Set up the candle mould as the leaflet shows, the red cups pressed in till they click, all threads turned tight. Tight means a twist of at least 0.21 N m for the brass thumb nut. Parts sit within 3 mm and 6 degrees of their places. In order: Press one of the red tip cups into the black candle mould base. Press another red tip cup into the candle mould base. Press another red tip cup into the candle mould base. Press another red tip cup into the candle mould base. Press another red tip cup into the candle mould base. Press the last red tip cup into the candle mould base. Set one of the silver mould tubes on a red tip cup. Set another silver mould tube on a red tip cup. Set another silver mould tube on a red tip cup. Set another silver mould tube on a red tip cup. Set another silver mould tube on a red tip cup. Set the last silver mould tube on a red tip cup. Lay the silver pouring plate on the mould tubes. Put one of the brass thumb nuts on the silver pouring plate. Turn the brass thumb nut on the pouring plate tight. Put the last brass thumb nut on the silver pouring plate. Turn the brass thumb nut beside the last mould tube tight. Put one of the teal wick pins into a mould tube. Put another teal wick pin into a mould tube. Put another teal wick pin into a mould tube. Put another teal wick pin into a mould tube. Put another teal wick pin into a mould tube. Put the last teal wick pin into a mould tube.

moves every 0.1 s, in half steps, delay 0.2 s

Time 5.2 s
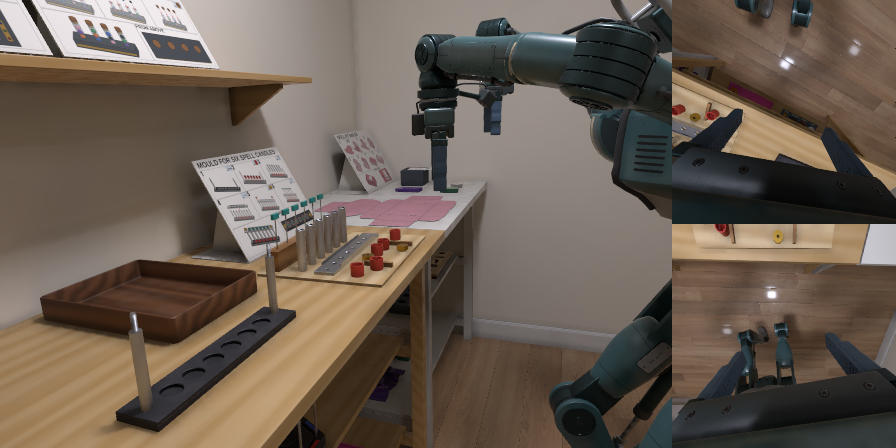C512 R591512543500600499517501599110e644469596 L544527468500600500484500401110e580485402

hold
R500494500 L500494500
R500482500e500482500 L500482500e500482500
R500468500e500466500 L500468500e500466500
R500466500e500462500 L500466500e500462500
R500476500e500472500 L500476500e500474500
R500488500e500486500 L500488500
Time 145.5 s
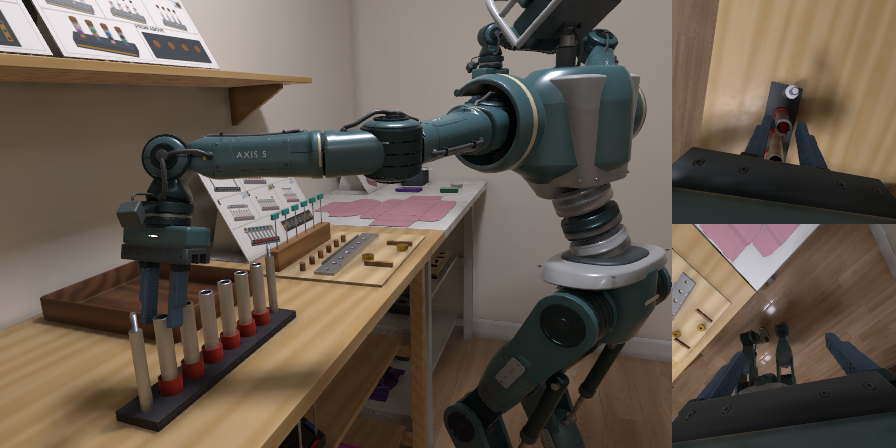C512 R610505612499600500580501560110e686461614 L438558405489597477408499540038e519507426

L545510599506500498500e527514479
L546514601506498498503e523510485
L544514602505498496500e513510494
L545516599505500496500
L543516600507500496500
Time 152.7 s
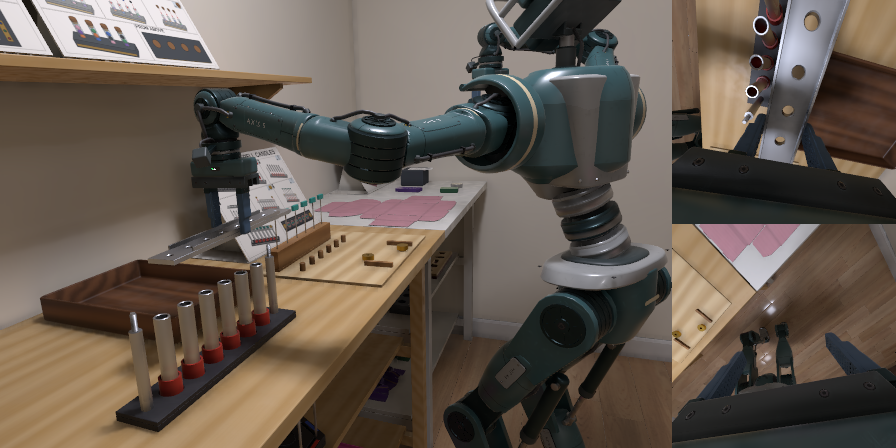C512 R610505612499600500580501560110e686462614 L449544465501600501408501539050e514508432

L448494418
L457498434
L466504452
L482510474
L494514494
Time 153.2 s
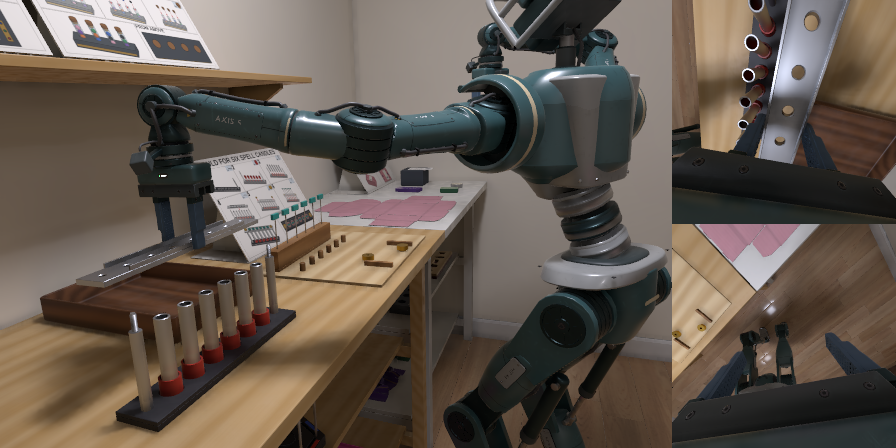C512 R610505612499600500580501560110e686462614 L436543442501600500409501540050e509504437

L498510501
hold
L499500502
hold
hold
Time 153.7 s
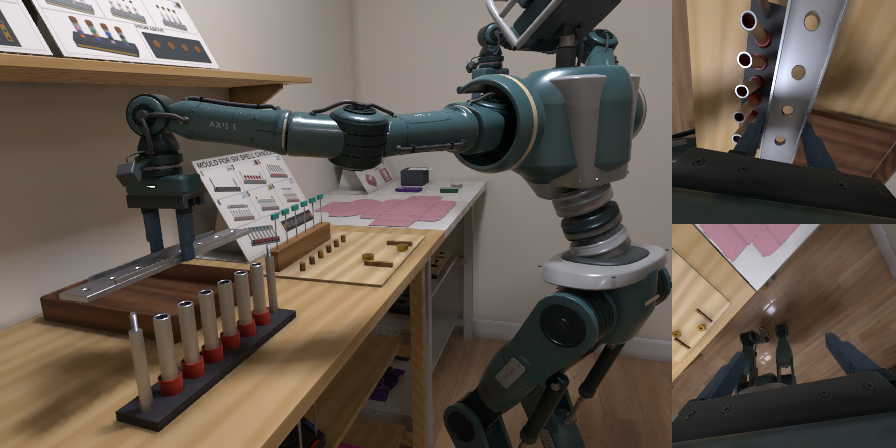C512 R610505612499600500580501560110e686462614 L434547438501600499408501540050e508504439

L500498500
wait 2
L523498493
L545498482e540526452
L553500475e547534450
L554500477502500499500
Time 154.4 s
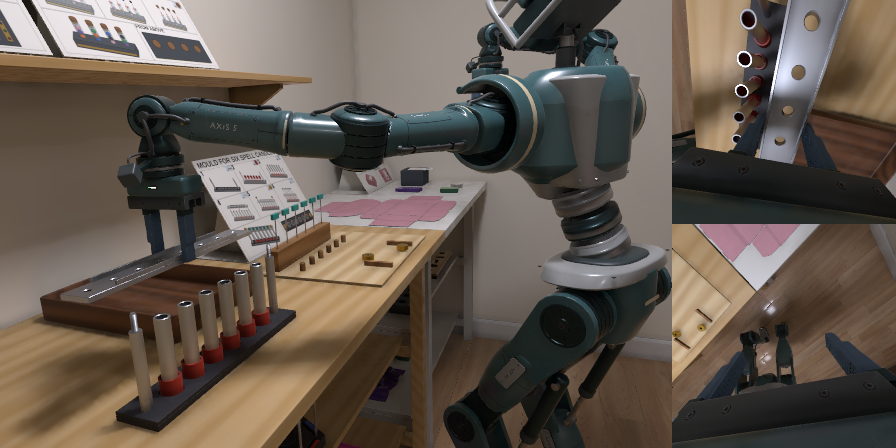C512 R610505612499600500580501560110e686462614 L435547438501600499409501540050e509505437

L549500481
L541500483
L528502489
L515506493
L506504498
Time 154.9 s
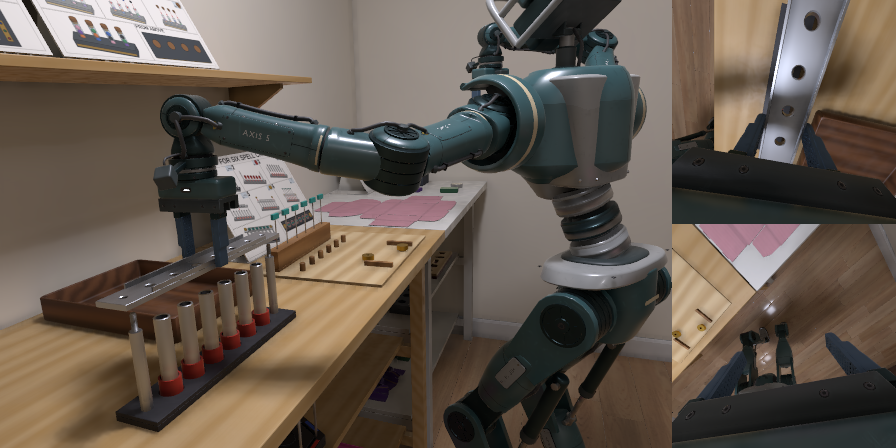C512 R610505612499600500580501560110e686462614 L449548432500600500409500540050e521512425

hold
hold
L500498500
L500502500
L500506500
L500508500
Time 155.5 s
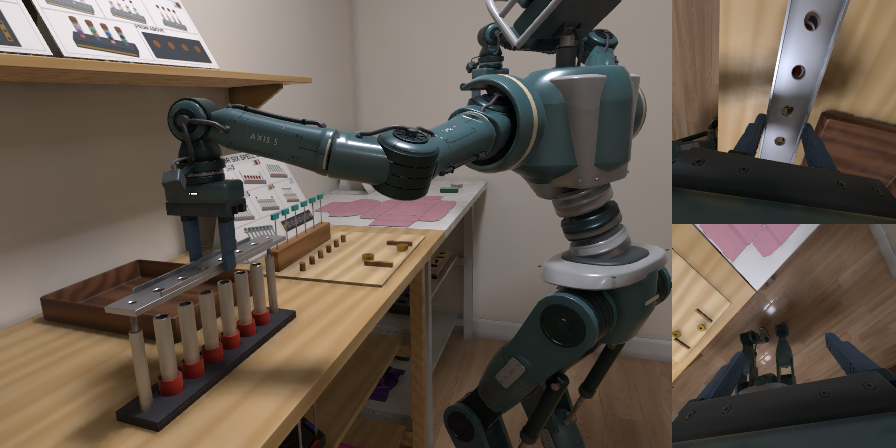C512 R610505612499600500580501560110e686462614 L451549431501600500409501540050e523513424

L500506500
L500506500
L502506499
L502508499
L501508502
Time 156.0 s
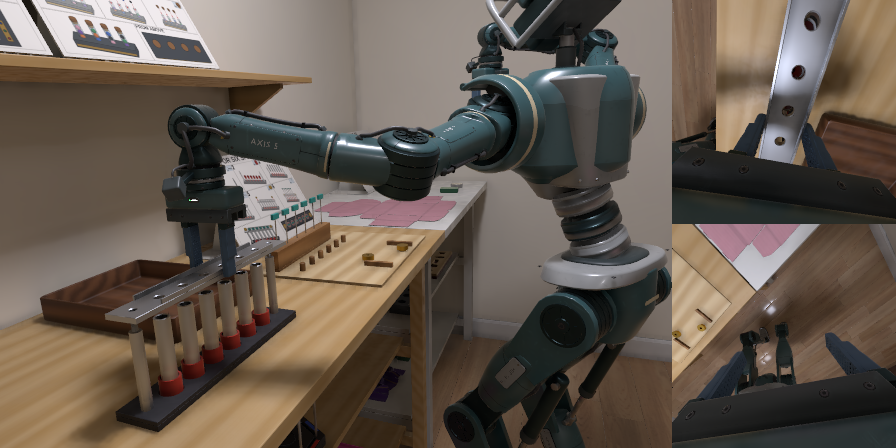C512 R610505612499600500580501560110e686462614 L450552431501600500409501540050e523513424

L501506502
L500506500
L500508500
L500508500
L502506501
